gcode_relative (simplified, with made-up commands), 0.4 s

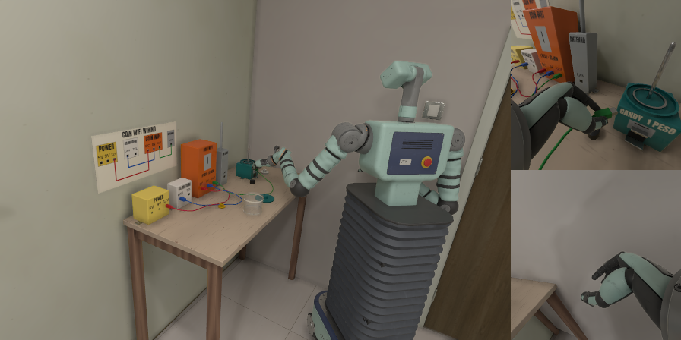R 362 -61 141, 56 66 -50, 77 -64 0, 17, tips 13 19 104, 13 60 105, 5 37 63. L 521 500 88, 70 12 -71, 17 -98 0, 3, tips 13 -29 104, 13 -51 105, 5 -38 53. Base. Camera -1026 854 641, 92 -21 -33, -20 -98 7

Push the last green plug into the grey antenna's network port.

T1 G91 G1 X0.0 Y0.0 Z0.0 A0.0 B0.0 C0.0 S16.5
T2 G91 G1 X-27.2 Y40.9 Z-6.6 A0.2 B0.2 C15.2 S0.0
